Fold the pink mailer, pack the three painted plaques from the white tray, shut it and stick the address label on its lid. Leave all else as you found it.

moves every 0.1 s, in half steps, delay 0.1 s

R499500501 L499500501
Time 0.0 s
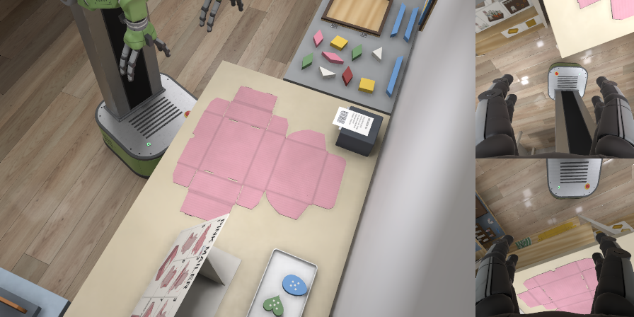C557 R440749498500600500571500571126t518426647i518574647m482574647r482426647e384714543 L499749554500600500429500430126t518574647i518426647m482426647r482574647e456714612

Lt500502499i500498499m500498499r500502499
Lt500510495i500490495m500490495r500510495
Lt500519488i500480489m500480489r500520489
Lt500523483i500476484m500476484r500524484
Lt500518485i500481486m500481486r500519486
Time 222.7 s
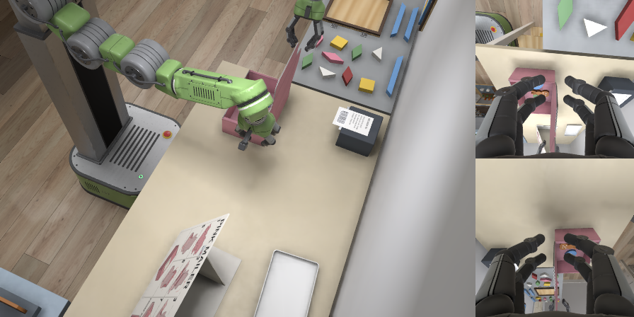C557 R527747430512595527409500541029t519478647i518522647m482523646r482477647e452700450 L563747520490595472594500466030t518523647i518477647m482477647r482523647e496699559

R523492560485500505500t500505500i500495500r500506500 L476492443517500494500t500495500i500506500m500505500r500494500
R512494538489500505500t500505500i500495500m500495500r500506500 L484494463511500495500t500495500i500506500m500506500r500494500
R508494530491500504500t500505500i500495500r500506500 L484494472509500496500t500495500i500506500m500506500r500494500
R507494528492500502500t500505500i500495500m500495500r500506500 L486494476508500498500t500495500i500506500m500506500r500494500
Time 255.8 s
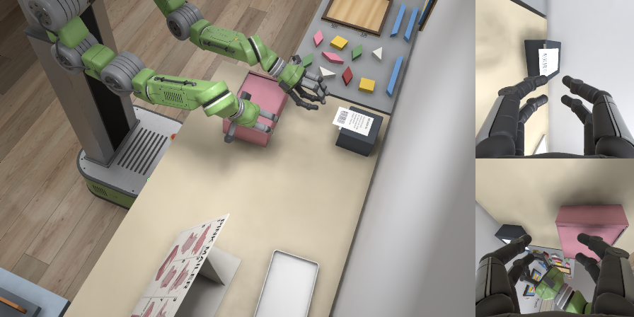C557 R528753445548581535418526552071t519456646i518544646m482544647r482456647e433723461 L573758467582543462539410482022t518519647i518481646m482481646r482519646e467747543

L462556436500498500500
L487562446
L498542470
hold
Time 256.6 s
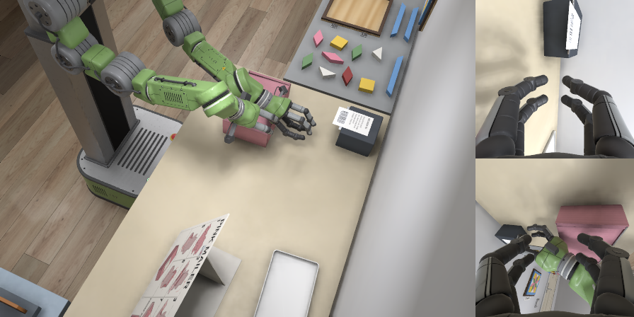C557 R527753445548581535418526552071t519456646i518544646m482544647r482456647e433723461 L565772451583542463539409483022t518519647i518481646m482481646r482519646e465746535

hold
hold
L499496503
hold
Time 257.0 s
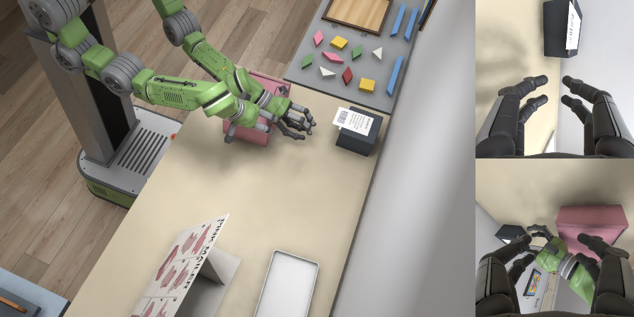C557 R527753445548581535418526552071t519456646i518544646m482544647r482456647e433723461 L565772451583543463539410482022t518519647i518481646m482481646r482519646e465746535

hold
hold
L511494513
L521488525
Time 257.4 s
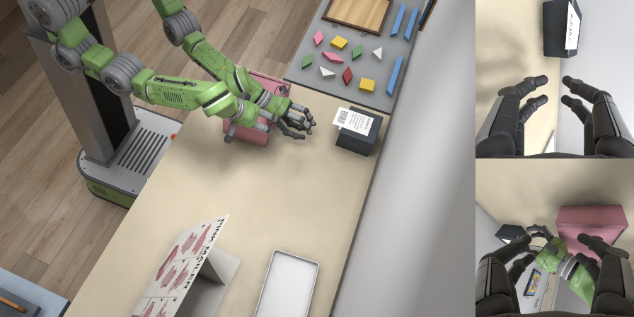C557 R527753445548581535418526552071t519456646i518544646m482544647r482456647e433723461 L566771452583543463539410482022t518519647i518481646m482481646r482519646e466746536

L538488544
L554492558
L559498564
L555506562
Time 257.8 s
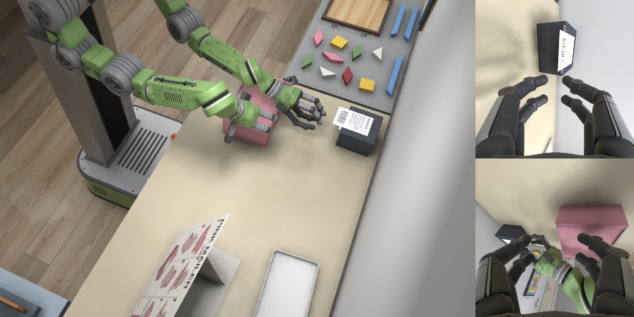C557 R527753445548581535418526552071t519456646i518544646m482544647r482456647e433723461 L577770463583543463539410482022t518519647i518481646m482481646r482519646e470746540

L544508547
L528506533
L513502518
hold
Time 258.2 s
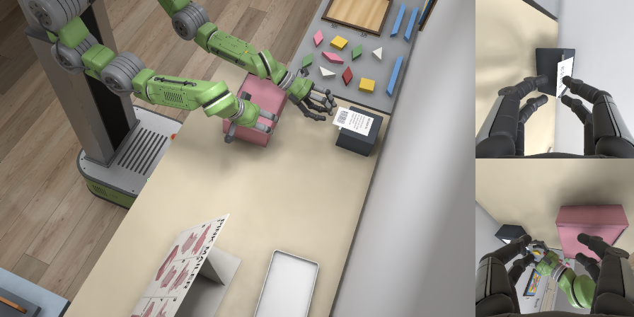C557 R528753445548581535418526552071t519456646i518544646m482544647r482456647e433723461 L584772470583543463539410482022t518519647i518481646m482481646r482519646e472746543

hold
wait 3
L496498502
hold
hold
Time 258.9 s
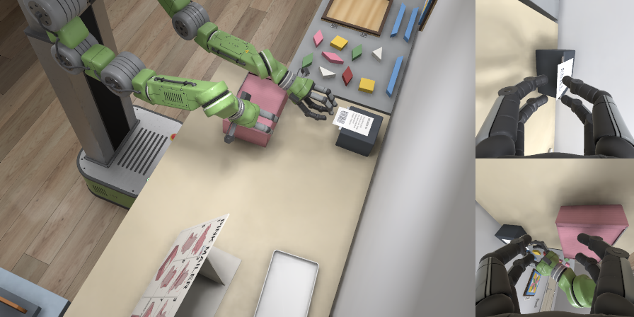C557 R528753445548581535418526552071t519456646i518544646m482544647r482456647e433723461 L584772471583543463539410483022t518519647i518481646m482481646r482519646e472746543

L498498501
hold
L502498499
L521500492499502498500
L539502485
L536502487
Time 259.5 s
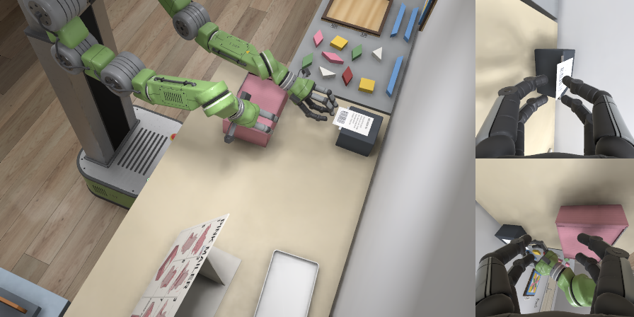C557 R527753445548581535419526552071t519456646i518544646m482544647r482456647e433723461 L586772470583542463538409482022t518519647i518481646m482481646r482519646e474745542

L522502491
L510500497
hold
hold
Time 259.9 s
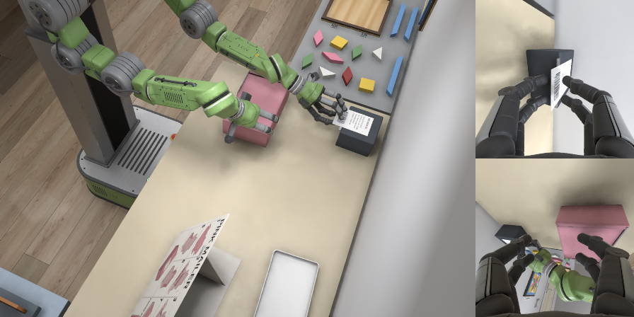C557 R528753445548581535418526552071t519456646i518544646m482544647r482456647e433723461 L592773467583542462538409483022t518519647i518481646m482481646r482519646e480740539

hold
Lt500497500i500502500m500502500r500498500
Lt500495500i500505500m500504500r500495500
Lt500495500m500504500
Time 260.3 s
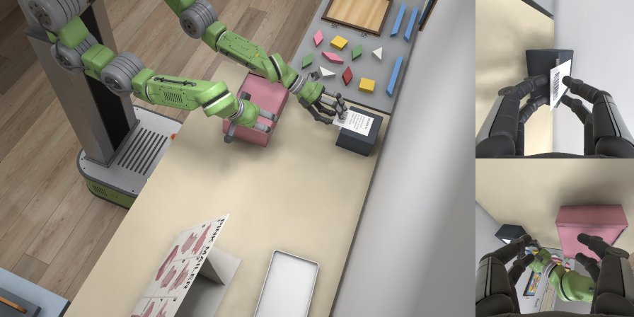C557 R527753445548581535418526552071t519456646i518544646m482544647r482456647e433723461 L592772467583542462538409482021t518518647i518481646m482481646r482519646e480740539

Lt500495500i500505500m500504500r500495500
Lt500495500i500505500m500504500r500495500
Lt500495500i500505500m500504500r500495500
Lt500495500i500505500m500504500r500495500
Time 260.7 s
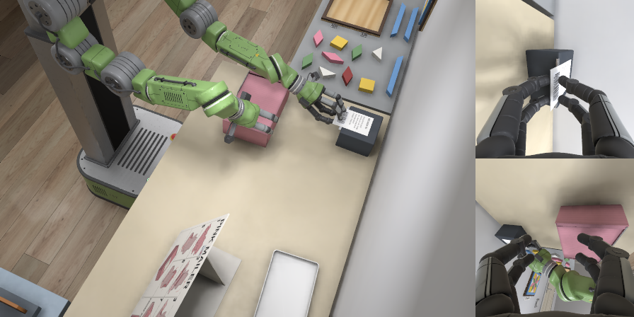C557 R527753445548581535418526552071t519456646i518544646m482544647r482456647e433723461 L592772467583542462538409482008t518512647i518487647m482486646r482513647e480740539

Lt500495500i500505500m500505500r500495500
Lt500495500i500505500m500505500r500495500
Lt500499500i500501500m500505500r500495500
Lt500498499i500502499m500501500r500499500
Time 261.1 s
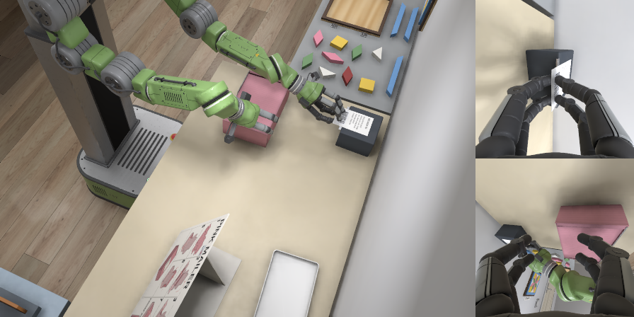C557 R527753445548581535418526552071t519456646i518544646m482544647r482456647e433723461 L592772467583542462538409482000t518507647i518491647m482491647r482508647e480740539

Lt500494497i500509496m500506497r500494497
Lt500490495i500515493m500512493r500488493
Lt500487494i500518491m500516492r500484491
hold
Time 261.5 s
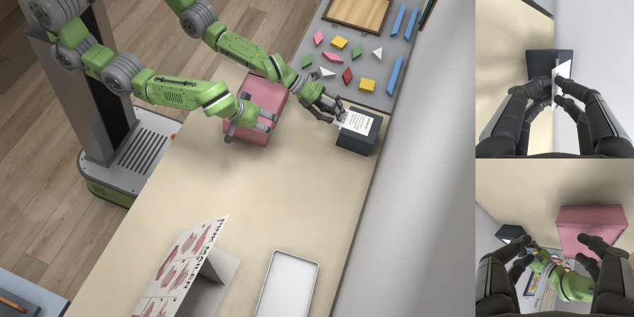C557 R527753445548581535418526552071t519456646i518544646m482544647r482456647e433723461 L592772467583542462538409483000t518506647i518493647m482493646r482506646e480740539

Lr500485493
hold
hold
hold
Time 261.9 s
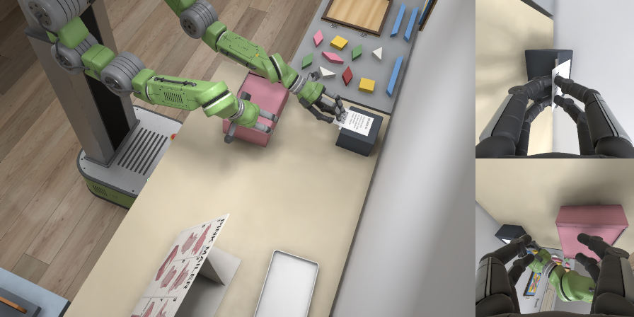C557 R527753445548581535418526552071t519456646i518544646m482544647r482456647e433723461 L592772467583542463538409483000t518505646i518493646m482493646r482505646e480740539

hold
L495494503
L493488504
L489476505
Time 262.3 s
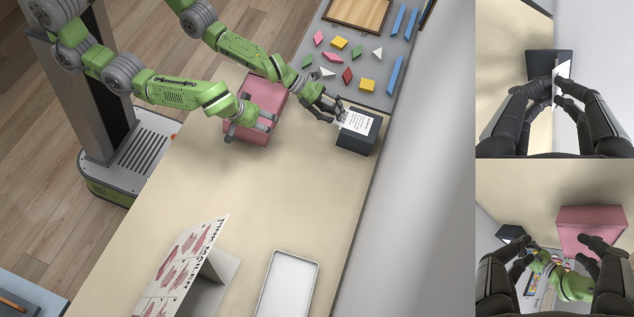C557 R528753445548581535418526552071t519456646i518544646m482544647r482456647e433723461 L592772467583542463538409483000t518505647i518493646m482493646r482505646e479740539

L486460507
L484444508
L486434507
L480420505
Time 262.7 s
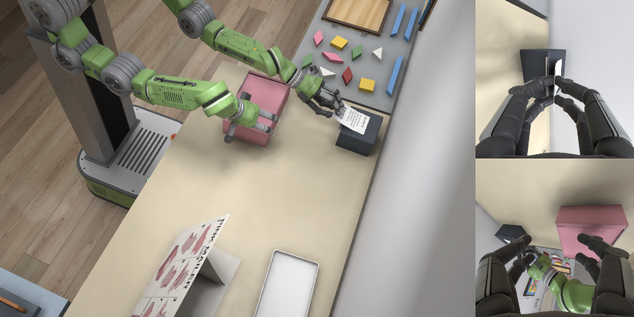C557 R527753445548581535418526552071t519456646i518544646m482544647r482456647e433723461 L590765468583542462538409482000t518505647i518494646m482493646r482505646e477741540

L467412505
L436428512
L408456517499498498500
L395480519
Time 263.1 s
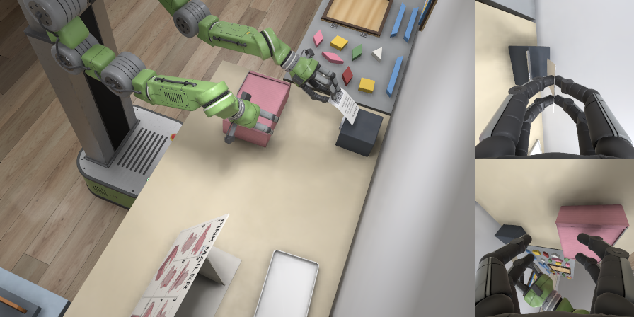C557 R528753445548581535418526552071t519456646i518544646m482544647r482456647e433723461 L582748470583542462538409482000t518505647i518494646m482494646r482505646e473742542

L394492520498498496500
L394498520
L393502518499496498500
L393502518499496498500
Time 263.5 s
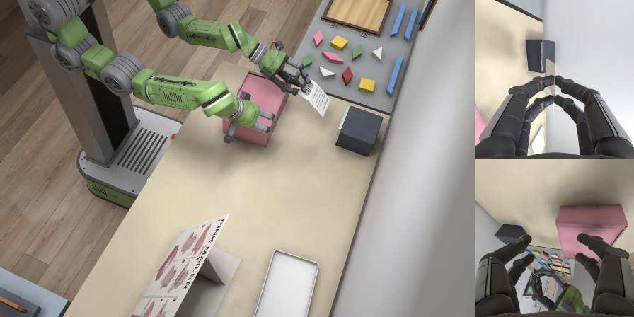C557 R527753445548581535418526552071t519456646i518544646m482544647r482456647e433723461 L558746474584540463536408484000t518505647i518494646m482494646r482505646e457750550

L393502518499498498500
L393502518498498496500
L394510520
L405530516499498498500
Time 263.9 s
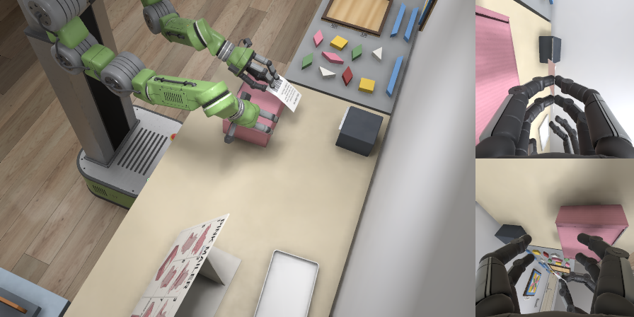C557 R527753445548581535418526552071t519456646i518544646m482544647r482456647e433723461 L532747478585538464535407485000t518505647i518494646m482494646r482505646e441756562

L424548513
L457536508
Lt500488494i500515493
hold
